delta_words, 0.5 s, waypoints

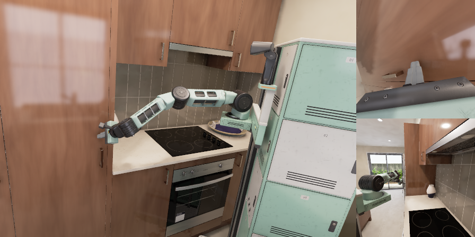R -360 483 1095, -75 48 46, -20 -82 53, 0. Camera 1618, 3 29 96, 99 -12 0

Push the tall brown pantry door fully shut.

R right 4 near 1 tipaway 0 open 1
